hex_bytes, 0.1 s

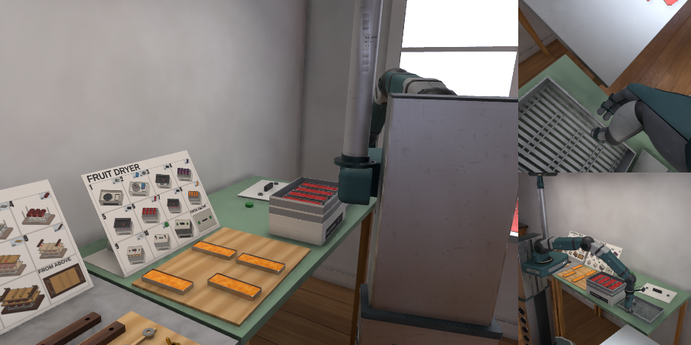R 418 472 1533, -52 80 30, 69 60 -40, 26, tips 15 26 125, 24 68 126, 7 67 126. Base. Camera 548, 1 26 97, 100 -2 0

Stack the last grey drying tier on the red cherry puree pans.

7F981E83A800800800B9F800800800800800800800800800800800800
